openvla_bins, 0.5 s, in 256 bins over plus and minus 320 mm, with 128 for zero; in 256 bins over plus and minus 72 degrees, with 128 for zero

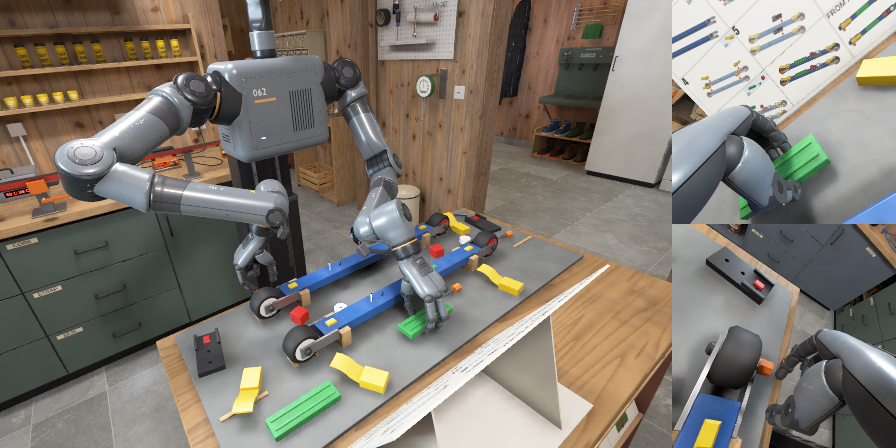R -183 143 891, 28 78 56, -91 40 -11, 18, tips 17 22 124, 26 70 125, 6 44 75, -13 40 66. L 182 201 767, 8 89 46, -57 -33 75, 33, tips 16 -22 124, 26 -72 125, 6 -72 124, -14 -42 56. Base. Camera 576, -6 -89 -45

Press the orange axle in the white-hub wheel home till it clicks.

128 128 128 128 128 128 48 128 128 128 128 128 128 128 128 128 128 128 128 128 132 130 128 128 128 50 128 128 128 128 128 128 128 128 128 128 128 128 128 128 128
